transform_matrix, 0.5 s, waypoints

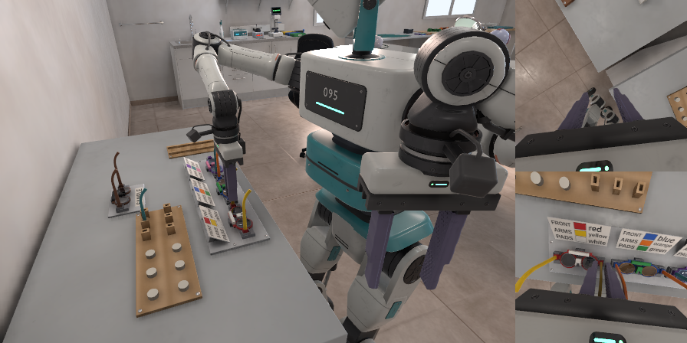R 349 -146 64, 0 0 -100, -14 -99 0, 18. L 320 370 220, 0 0 -100, 87 -50 0, 60. Base. Camera 604 541 534, -39 -79 -48, -89 46 -3
right matrix: 0.990 -0.142 -0.004 0.349 -0.142 -0.990 0.003 -0.146 -0.004 -0.002 -1.000 0.064; gripper: 0.018
left matrix: 0.500 0.866 0.003 0.320 0.866 -0.500 0.004 0.370 0.005 0.001 -1.000 0.220; gripper: 0.060
base: 0.000 0.000 0.000

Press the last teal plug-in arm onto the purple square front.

right matrix: 0.990 -0.142 -0.004 0.389 -0.142 -0.990 0.004 -0.154 -0.004 -0.003 -1.000 0.077
